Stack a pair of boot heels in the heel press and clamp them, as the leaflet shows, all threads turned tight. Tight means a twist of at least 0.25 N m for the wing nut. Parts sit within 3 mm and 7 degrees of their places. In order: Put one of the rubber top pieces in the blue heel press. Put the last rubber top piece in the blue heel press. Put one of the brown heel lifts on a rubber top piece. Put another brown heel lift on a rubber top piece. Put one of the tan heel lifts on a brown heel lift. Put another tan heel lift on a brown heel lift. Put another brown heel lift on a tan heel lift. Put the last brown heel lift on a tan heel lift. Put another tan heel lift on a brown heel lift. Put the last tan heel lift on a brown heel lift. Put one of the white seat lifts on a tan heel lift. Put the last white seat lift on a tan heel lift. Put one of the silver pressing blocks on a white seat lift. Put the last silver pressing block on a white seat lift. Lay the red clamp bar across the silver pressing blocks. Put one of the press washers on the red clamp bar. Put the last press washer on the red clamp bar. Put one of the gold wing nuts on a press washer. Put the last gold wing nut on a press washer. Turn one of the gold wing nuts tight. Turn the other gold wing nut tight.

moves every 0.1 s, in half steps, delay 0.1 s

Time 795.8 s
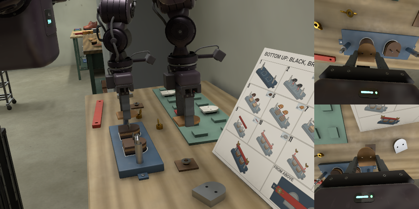C518 R511571430500600500522500402053e490469367 L471578466500600500522500402053e477479533

hold
R498498504 L498500504
hold
R496498502
hold
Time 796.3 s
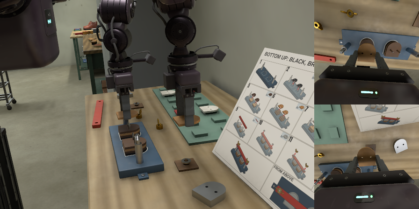C518 R511571431500600500522500402053e490469367 L471578467500600500522500402053e477479533

hold
L500506500
L500514500
L498516502
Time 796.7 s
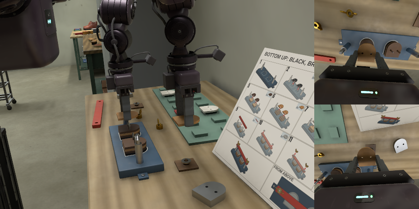C518 R511571431500600500522500402053e490469367 L471579466500600500522500402053e477479533

L498516502
L498514500
L498514500
L498518500
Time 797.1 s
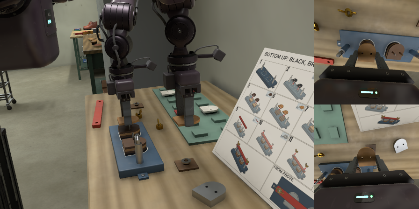C518 R511571431500600500522500402053e490469367 L471583467500600500522500402053e477481532

L498520502
L498518502
L498512500500500500511
L498506500
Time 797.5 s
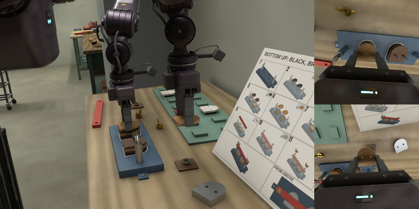C518 R511571431500600500522500402053e490469367 L471587467500600500522500402053e478484532

hold
hold
hold
hold
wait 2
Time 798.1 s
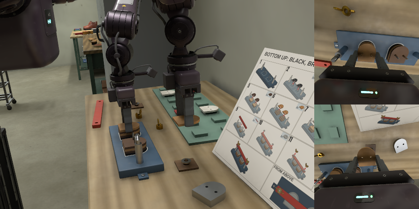C518 R511571431500600500522500402053e490469367 L471588467500600500522500402053e478485531

hold
hold
L498496502
L498486502
L498468502
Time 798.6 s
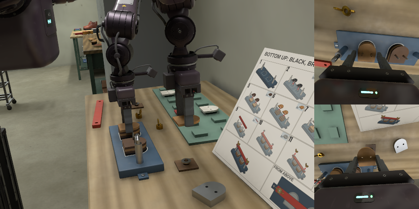C518 R511571431500600500522500402053e490469367 L471587467499600500522500402064e478485532

L502438514e490456520
R496498502 L505416530500502500503e477440542
R488498504 L515424560
R478498508 L524444593e442446587
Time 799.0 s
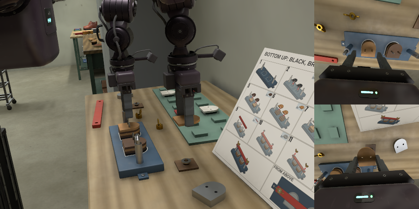C518 R511571431500600500522500402053e490469367 L472575470500600500521500402064e475476537

R460496515 L530468611e430450591
R440498521 L534492617500502500500e428478587
R424498522 L534508619
R415500524 L534516619
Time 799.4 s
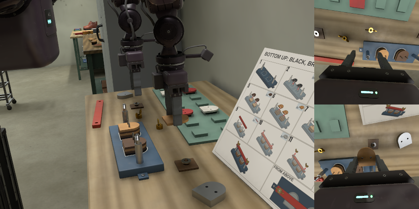C518 R502571433500600500522500402053e490469368 L479568492500600499521500402067e460467557

R411502526e511500530 L534522619
R417506524e513502536 L536524619502502500500
R432520519e515514536 L536524619
R448532513 L536526619
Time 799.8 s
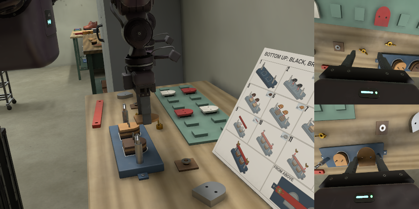C518 R484572439500600500522500402053e492470374 L487572519499600499520500402067e445471571

R470528507 L536526617e461530527
R486518502 L536526617500502498500e470536521
R494508498 L534524615e484530512
L532524613502502500500
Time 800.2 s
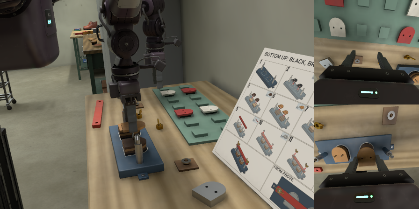C518 R477578441500600500522500402053e495474379 L495579546500600499519499402067e436477577

L530522601
L526520583502502498500e516522494
L517514552
L506506524
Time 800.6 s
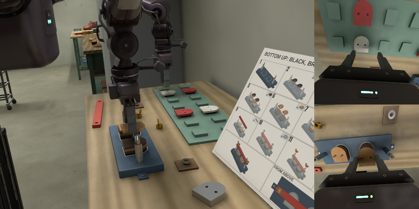C518 R476578441500600500522500402053e495474379 L502584569499600499518500402067e436481577

L502498506
hold
hold
hold
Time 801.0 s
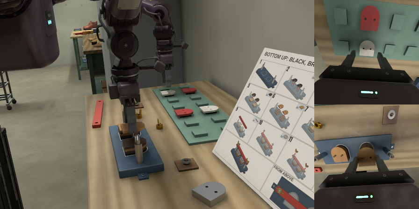C518 R476578441500600500522500402053e495474379 L503585573500600500517500402067e437482577

hold
hold
L498498496
R498500496 L498498494
hold
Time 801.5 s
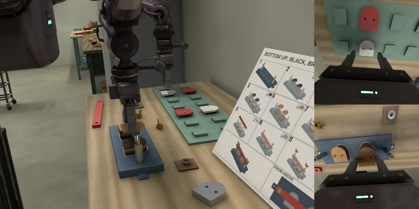C518 R476578441500600500522500402053e495474379 L504585573500600500518500402067e437482577

hold
hold
R498506498 L496506498
R498514498 L496514498
R498516498 L498518500
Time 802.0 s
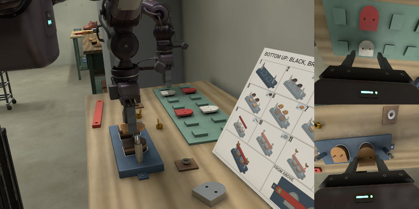C518 R476579441500600500522500402053e495475379 L503586572500600500517500402067e437483577

R498514498 L498520498
R498514498 L498522498
R498514498 L498520498
R498518498 L498516498
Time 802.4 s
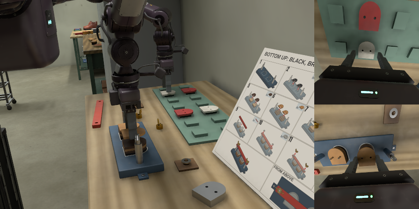C518 R476582441500600500522500402053e496477380 L503591572500600500517500402067e438485576

R498520498500500500511 L498512498500500500460
R498518498 L498508498500500500460
R498514498 L498504498500500500460
hold
